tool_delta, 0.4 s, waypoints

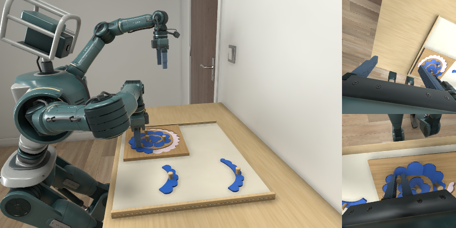R -136 419 796, -1 100 0, -27 -1 96, 14. L -48 186 1161, 0 100 0, 25 0 -97, 110. Base. Camera 460, -1 36 93, 100 3 0

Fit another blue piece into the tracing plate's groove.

R500500494500500500487 L500500500 B500500500
